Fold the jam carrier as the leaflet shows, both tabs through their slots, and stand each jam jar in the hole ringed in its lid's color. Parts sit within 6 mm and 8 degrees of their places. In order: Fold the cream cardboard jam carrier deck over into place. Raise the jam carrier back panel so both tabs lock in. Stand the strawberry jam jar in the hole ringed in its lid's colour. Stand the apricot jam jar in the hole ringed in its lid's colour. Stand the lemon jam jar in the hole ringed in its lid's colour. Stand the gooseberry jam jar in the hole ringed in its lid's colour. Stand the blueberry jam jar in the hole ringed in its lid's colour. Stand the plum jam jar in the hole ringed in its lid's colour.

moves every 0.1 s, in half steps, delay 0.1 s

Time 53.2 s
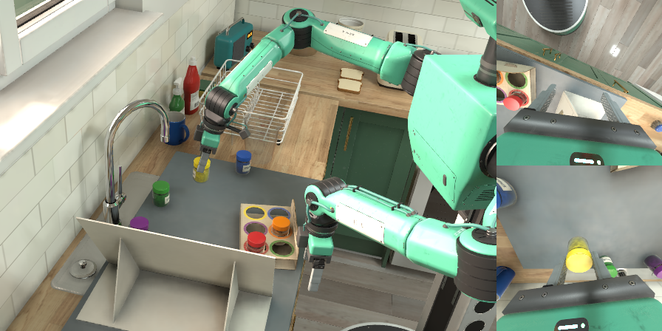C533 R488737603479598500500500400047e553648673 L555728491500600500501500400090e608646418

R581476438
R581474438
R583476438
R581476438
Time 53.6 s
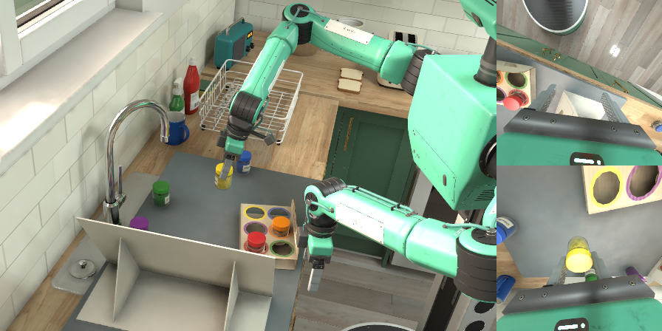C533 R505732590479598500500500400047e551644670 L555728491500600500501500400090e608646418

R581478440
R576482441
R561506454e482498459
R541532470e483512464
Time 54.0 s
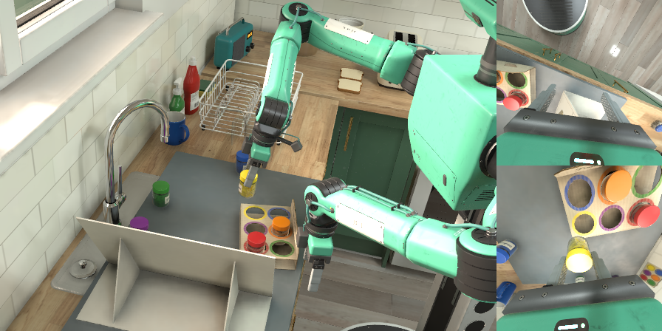C533 R521728577479598500500500400047e548642664 L555728490500600500501500400090e608646418

R521546486
R507542497
R502524500
hold
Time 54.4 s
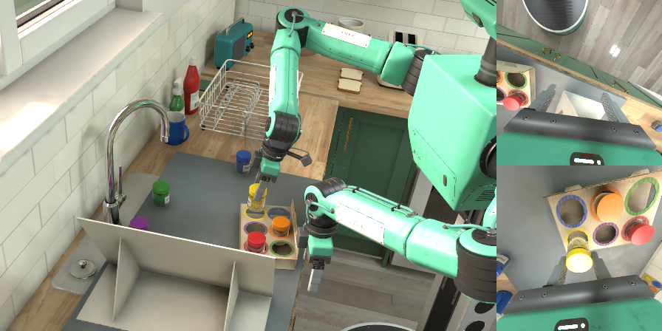C533 R527736573479598500500500400047e546645659 L555728490500600500501500400090e608646418

hold
hold
hold
R502498502
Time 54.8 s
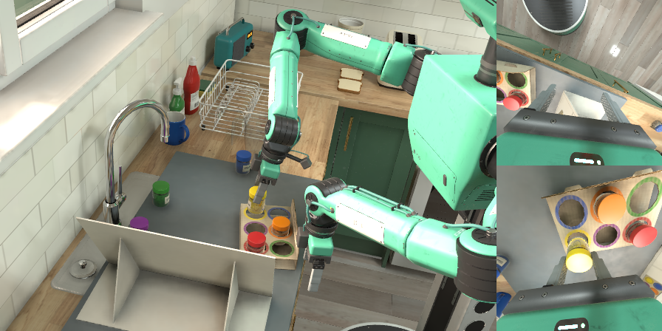C533 R527737572479598500500500400047e546646658 L555728490500600500501500400090e608646418

R501498504
R501498504
R502498502
hold
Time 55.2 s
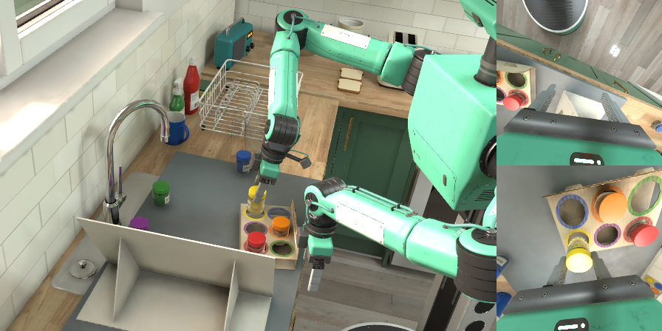C533 R526737573479598500500500400047e546646659 L555728490500600500501500400090e608646418

hold
R502510500
R502522498
R502532498
R502536500
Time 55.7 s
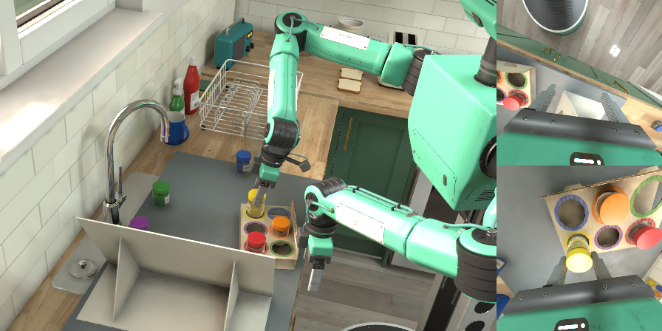C533 R527740573479598500500500400047e545647658 L555728490500600500501500400090e608646418

R502536502
R504534501500500500510
R502520500
hold
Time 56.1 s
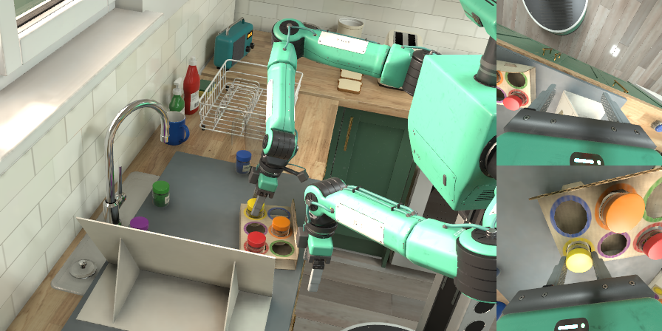C533 R527748573479598500500500400056e545652657 L555728490500600500501500400090e608646418

hold
R504494501
R504478501
R498462502500500502500
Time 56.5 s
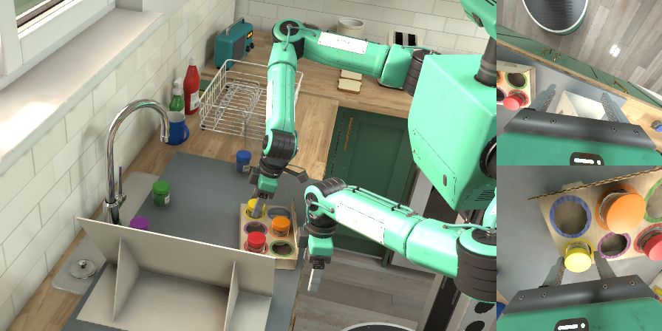C533 R527748573479598500500500400057e544653657 L555728490500600500501500400090e608646418

R474450505501508504503e502468500
R448450511504516509505
R425468514505524513500
R411486515505528515503
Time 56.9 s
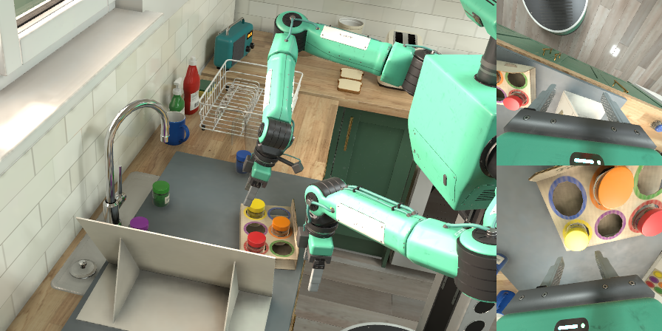C533 R519738574475597503493501400062e545647657 L556728490500600500501500400090e608646418

R404492518505532515500
R402492520506532518503
R404492518506530518500
R406494517506530518503
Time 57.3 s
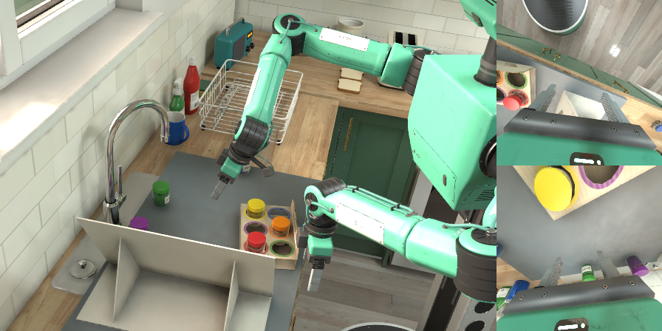C533 R498737577466593514470503405068e543647652 L555728490500600500501500400090e608646418

R406492518504530517500e486506450
R406492518506530518503
R408490519506530518500
R415492516505528515500
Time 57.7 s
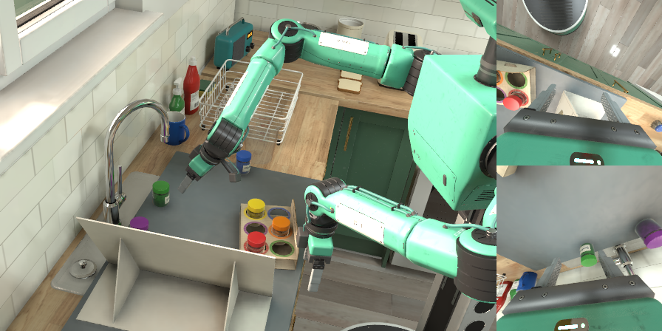C533 R477736581460587527449503414074e541648643 L555728490500600500501500400090e608646418

R432494514503522513500
R453496510504516511500
R476494507
hold
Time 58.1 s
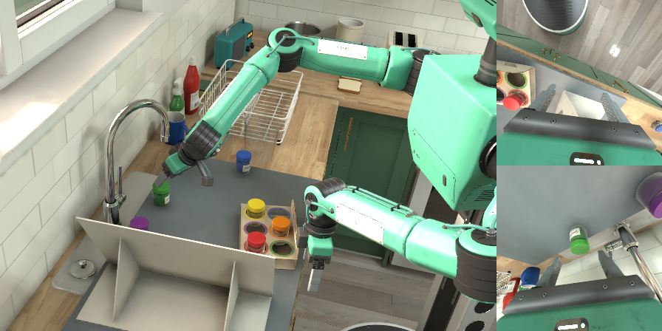C533 R464735583457583536436500423074e539652633 L555728490500600500501500400090e608646418

hold
hold
R494516509
R486534515
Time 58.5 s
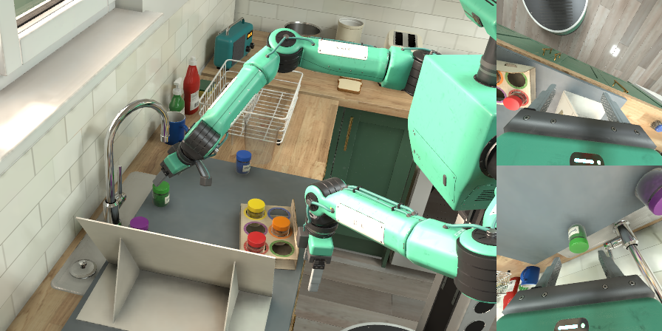C533 R463735584457583536437500423074e539652633 L555728490500600500501500400090e608646418

R482544519
R482544519
R484540517
R487534514
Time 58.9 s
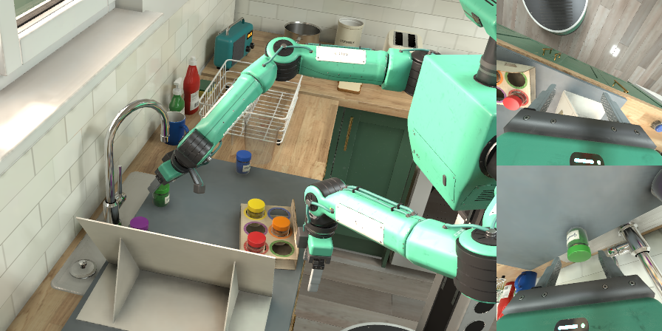C533 R459745587457583536436500423074e539657632 L555728490500600500501500400090e608646418

R494518509
R499504504
R502498502
R504498501500502500462
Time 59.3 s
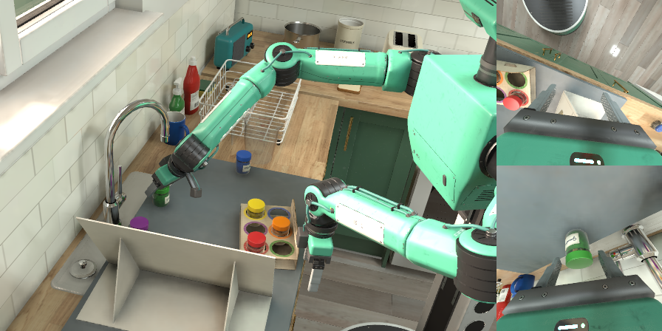C533 R457749588457583536437500423074e539661631 L555728490500600500501500400090e608646418

hold
hold
R502498502
R504496501
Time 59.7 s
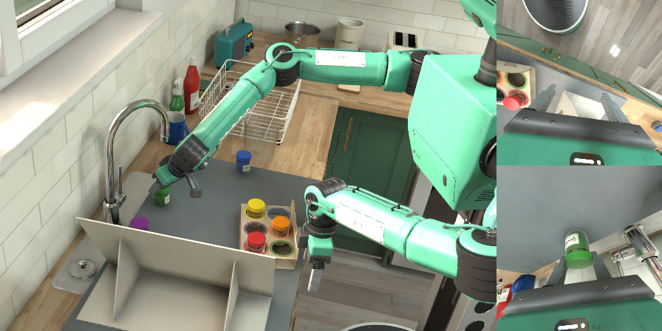C533 R458749588457583536436500423047e539661631 L555728490500600500501500400090e608646418

R511478496
R521458488
R534438477500498502500
R550430466500496502500
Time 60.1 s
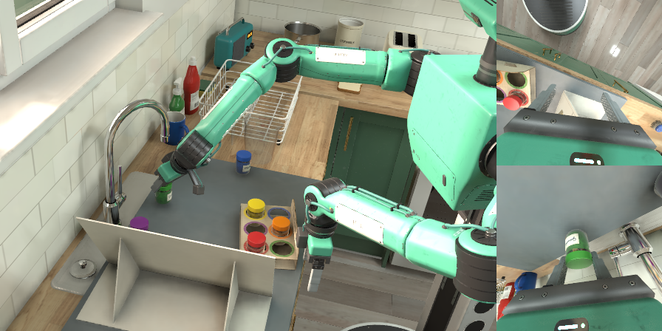C533 R460744587457583536436500423047e539658632 L555728490500600500501500400090e608646418

R571444456500494500500
R587464449500492498500
R596480443500490498500
R598484444500490500500
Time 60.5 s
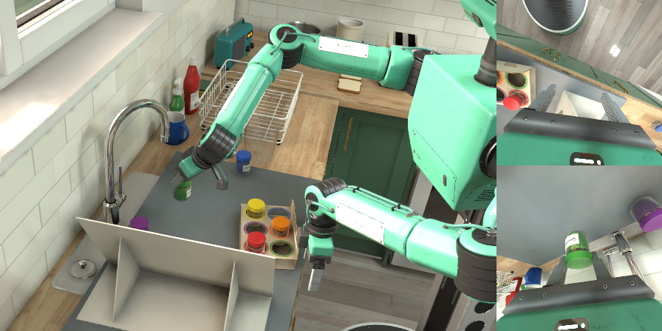C533 R475733577455583534440500420047e539649635 L555728490500600500501500400090e608646418

R601488442500490500500
R598486444500490500500
R600488444500488500500e499482467
R600488444500488500500e498488461
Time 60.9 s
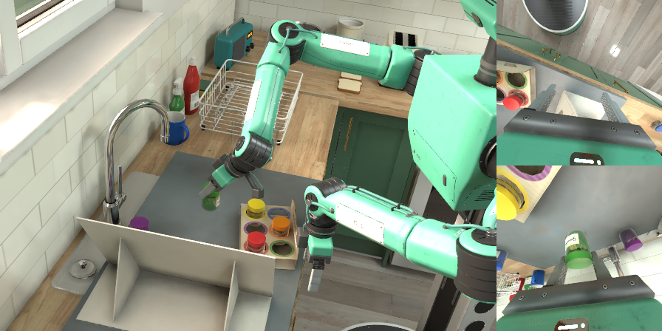C533 R496731565452583530447500415047e540645632 L555728490500600500501500400090e608646418

R601486442500490498500e499492459
R598486444500490498500e499496457
R598488446500490500500e500494451
R600488444500488500500
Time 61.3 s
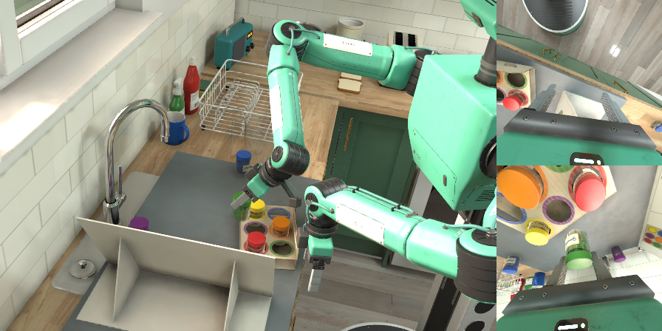C533 R517728552450583526454500411047e539642624 L555728490500600500501500400090e608646418

R600488444500488500500
R595490449500490500500
R581512456500492500500
R558534470500494500500
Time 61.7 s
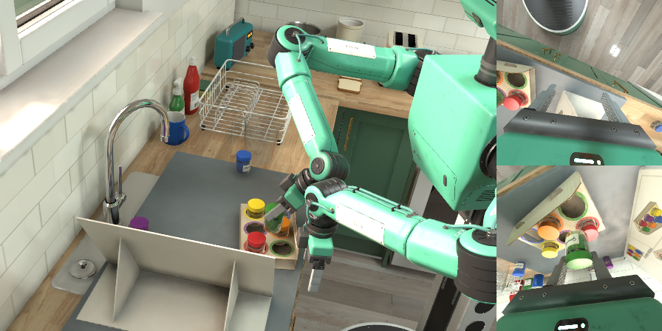C533 R537727541448583522461500408047e540642612 L555728490500600500501500400090e608646418

R530548486
R509544498
R502528502
R502508502
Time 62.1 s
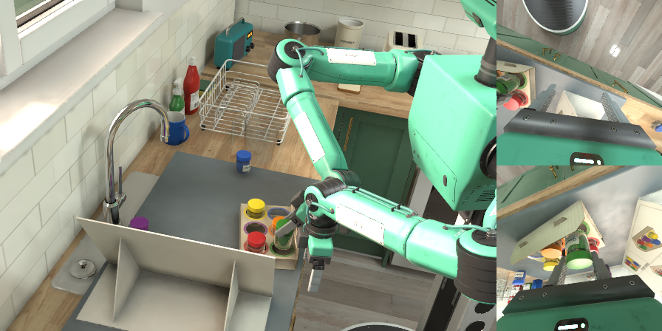C533 R542736538448583521463500407047e541648604 L555728490500600500501500400090e608646418

hold
hold
hold
R502510502
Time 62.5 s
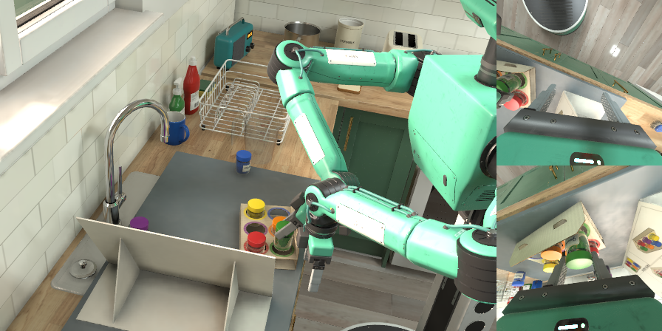C533 R542737537448583521463500407047e541649604 L556728490500600500501500400090e608646418

R501522504
R501530504
R502534502
R502536502
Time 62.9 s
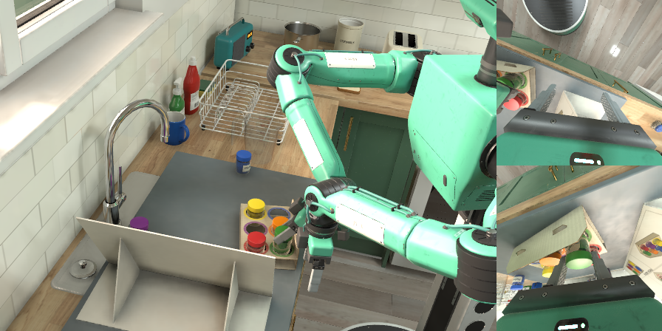C533 R542742538448583521463500407047e541651603 L555728490500600500501500400090e608646418

R502532502500500500510
R502518502
hold
hold
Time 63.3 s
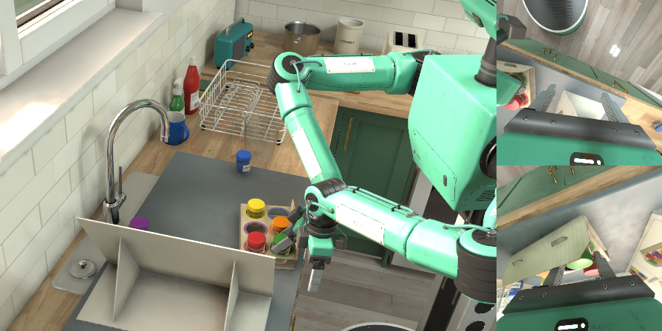C533 R542748537448583521463500407057e541656602 L555728490500600500501500400090e608646418

R502494502
R502478502
R500458508498500500500
R497452534495508497500
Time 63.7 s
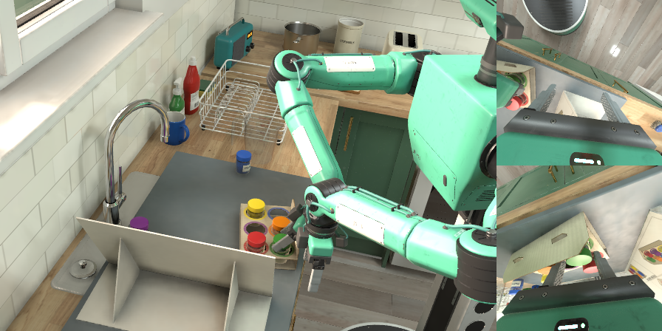C533 R542745537448583521463500407057e541655602 L555728490500600500501500400090e608646418

R488456563491518494503
R483472588488524491500
R478488602486528489500
R477498606486530489500
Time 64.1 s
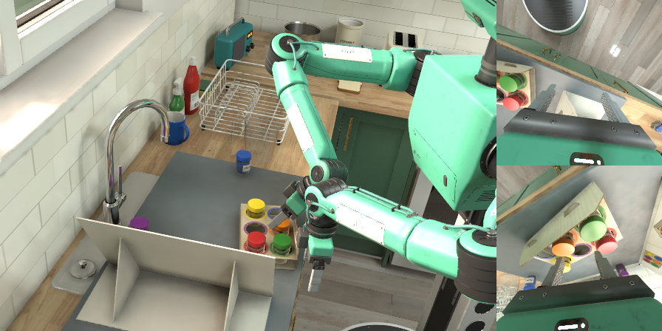C533 R539738554457588521448495414060e539649624 L555728490500600500501500400090e608646418

R477498606486530489504
R479498604486530489500
R479496606486530489500
R479498606486530489500e537500621
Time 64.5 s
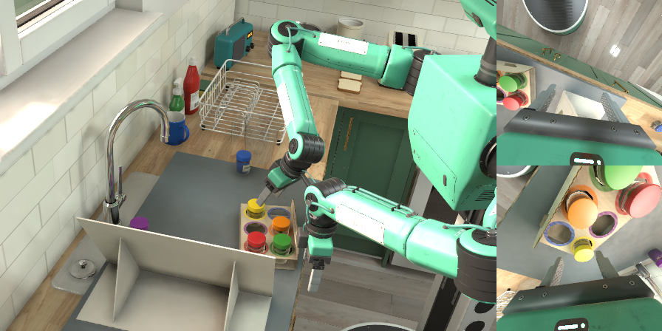C533 R534737574467592520432492427064e541649644 L555728490500600500501500400090e608646418

R479498606486530489504e544496616
R478496604486530489500
R478496604484530488500
R478498602484530488500
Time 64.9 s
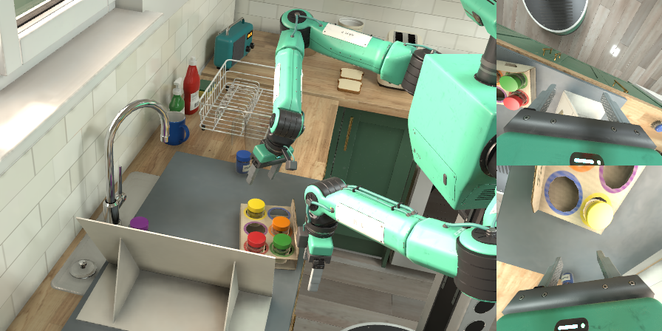C533 R529737596480597516417492444068e551649670 L555728491500600500501500400090e608646418

R478496602486530489504
R478496600486530489500
R478496600486530489500e565506569
R478496600486530489500e563504561
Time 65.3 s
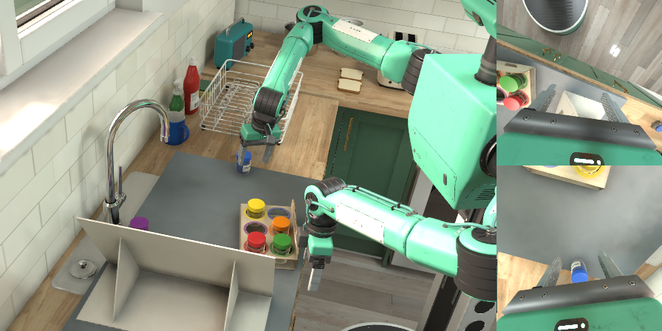C533 R524737618491599509406495465072e565651691 L555728491500600500501500400090e608646418

R480494594488526489503e556504551
R483494576490522492500e540504533
R489496553493516494500
R494498527
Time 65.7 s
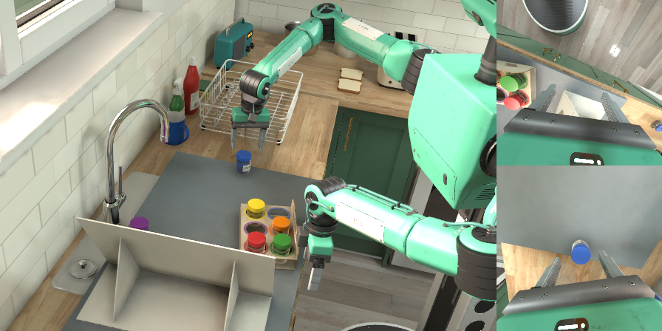C533 R519736637500600500401500484075e579652703 L555728491500600500501500400090e608646418

R501498506500502500500
hold
R502498498
R502500498
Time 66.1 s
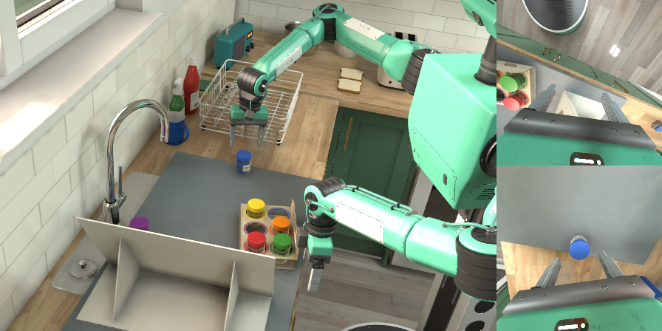C533 R519736638500600500401500485075e580652704 L555728491500600500501500400090e608646418

R502514498
R502530498
R502540500
R502544500
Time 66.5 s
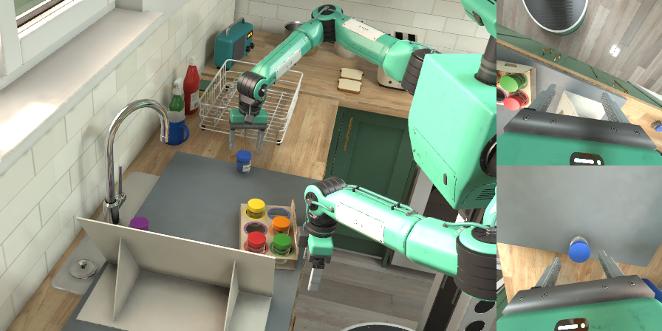C533 R519741638500600500401500485075e579653703 L555728491500600500501500400090e608646418

R502542500
R502534498
R502518498
hold
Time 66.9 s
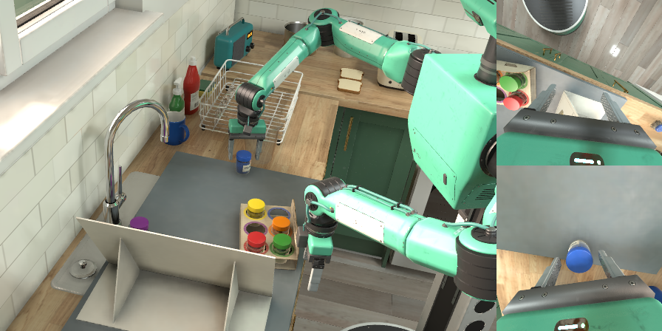C533 R519749638500600500401500485075e577656702 L555728491500600500501500400090e608646418

hold
R502496498500500500461
hold
hold
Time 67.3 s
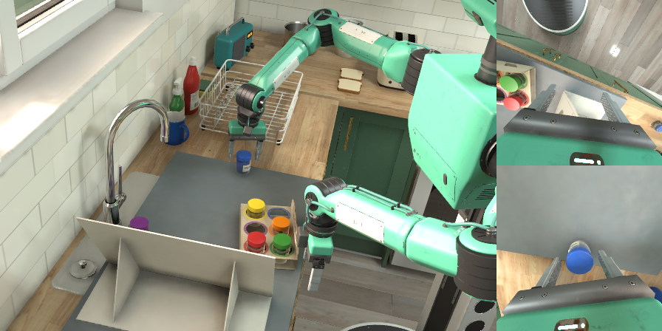C533 R519749638500600500401500485063e577656702 L555728491500600500501500400090e608646418

hold
R502494498
R502476498
R505454495500504500500
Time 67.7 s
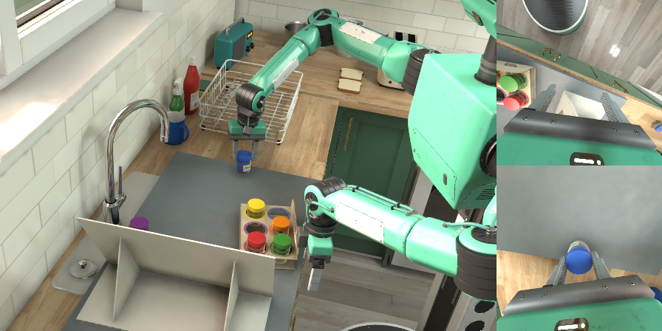C533 R519749638500600500401500485047e577656702 L555728491500600500501500400090e608646418

R511448478500518500500
R519456459500530500500e488482489
R521468449500536500500
R522478447500538500500
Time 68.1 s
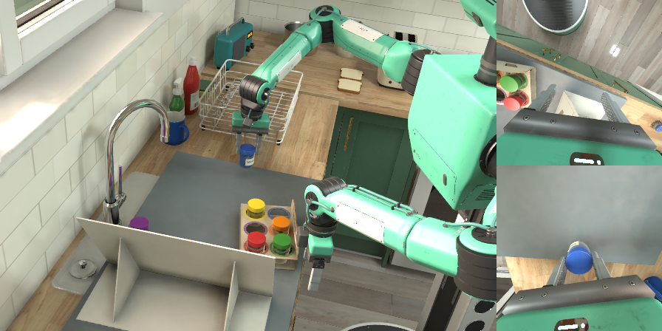C533 R521740632500600500400500500047e577654702 L555728491500600500501500400090e608646418

R522484447500540500500
R524486448500540500500
R524486448500540500500
R524486448498538500500
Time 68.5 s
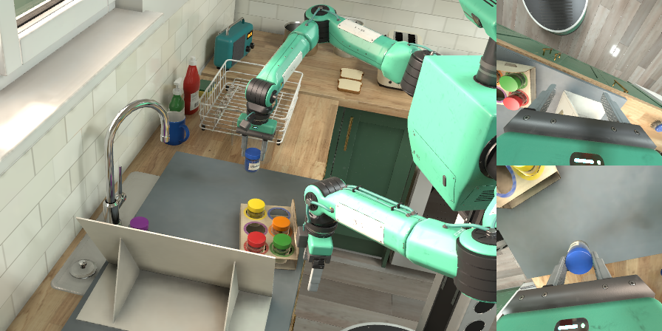C533 R525737621500600500404500529047e573652698 L555728491500600500501500400090e608647418

R524486446498538500500
R522484447500540500500
R522484447500540500500e467490464
R524486448500540500500
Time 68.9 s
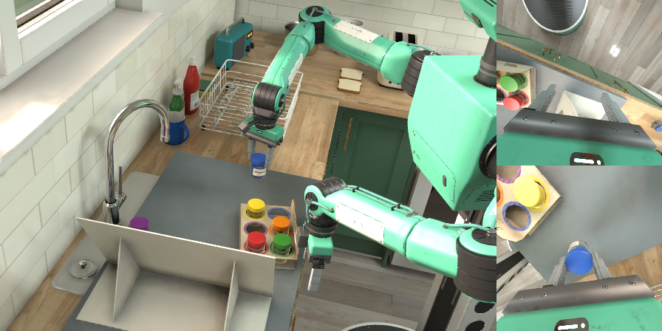C533 R530734610500600500417500556047e567652693 L555728491500600500501500400090e608647418

R523486450500538500500
R523486450500538500500
R522484447498540500500
R522484447498540500500
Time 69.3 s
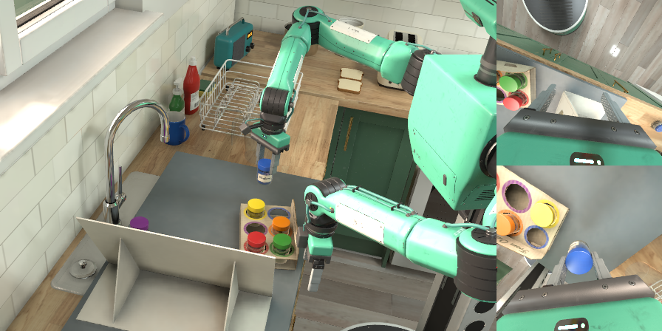C533 R535731597500600500439500579047e560650684 L555728491500600500501500400090e608646418

R521486449500538500500
R524486448500540500500e471490457
R524484448500540500500
R524484448500540500500
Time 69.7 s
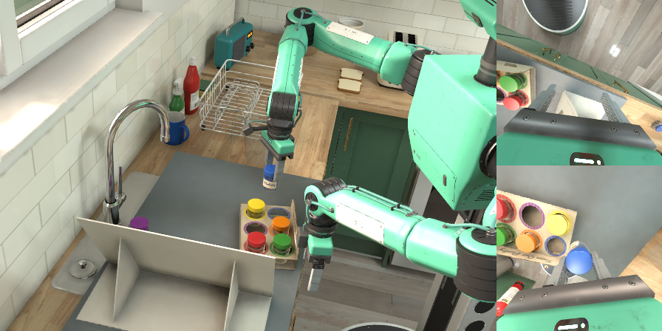C533 R538729588500600500461500592047e555649678 L555728491500600500501500400090e608646418

R521486449500538500500
R523492450498538500500
R520510455498534500500
R516530463500530500500
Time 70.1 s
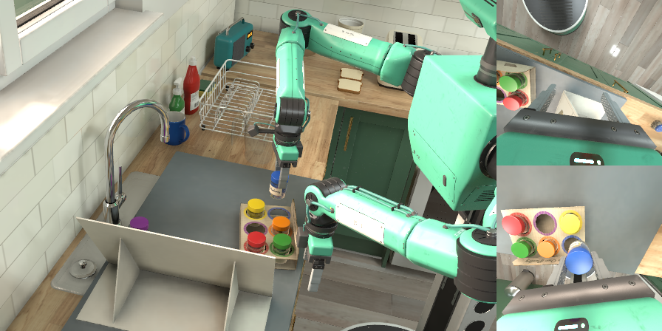C533 R543727577500600500489500599047e550649669 L555728490500600500501500400090e608646418

R509542479500518500500
R506544493
R502528502
hold
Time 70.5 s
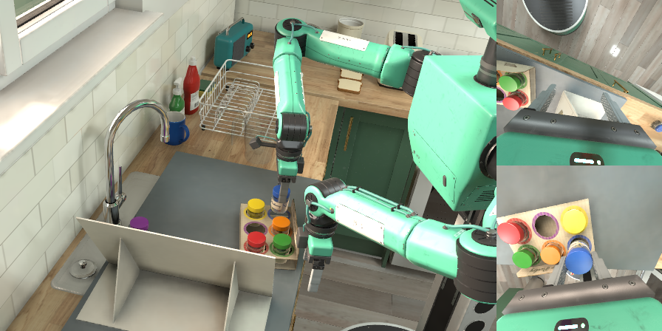C533 R544736573500600500499500600047e547653663 L555728490500600500501500400090e608647418

hold
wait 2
R502498500
hold
R502498498
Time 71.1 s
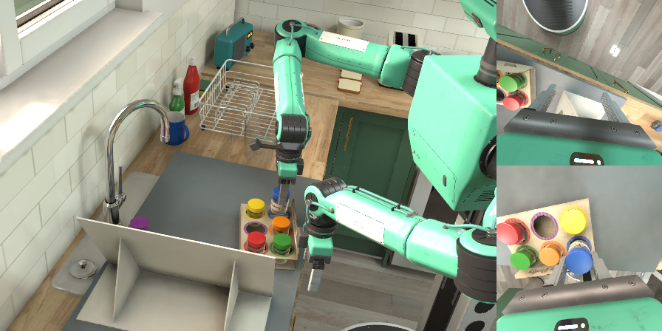C533 R544737573500600500499500600047e547654663 L555728490500600500501500400090e608647418

hold
hold
hold
R506506501e497496493
R510516500e496504489
